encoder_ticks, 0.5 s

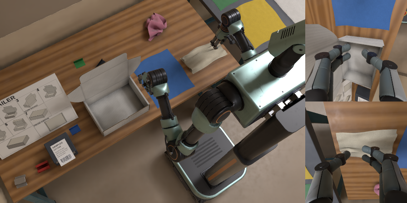R joints 6 -7 105 -7 -111 -92, 439 -201 937, 0 0 -100, 0 100 0, 25, tips 0 -22 146, 12 21 146, -12 21 147. L joints -10 20 129 17 -97 12, 419 289 995, 34 0 -94, -94 1 -34, 24, tips 0 21 146, 12 -20 147, -12 -20 147. Torso joints 854. Base. Camera -129 702 2476, 28 -25 -93, -54 -84 6
2114,1965,3240,1963,790,1002,25,0,-22,146,12,21,146,-12,21,147,1934,2274,3513,2243,947,2184,24,0,21,146,12,-20,147,-12,-20,147,854,0,0,2048

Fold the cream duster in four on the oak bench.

2114,1968,3240,1968,790,1003,25,0,-22,146,12,21,146,-12,21,146,1934,2268,3515,2238,943,2181,24,0,21,146,12,-20,147,-12,-20,147,854,23,124,2046
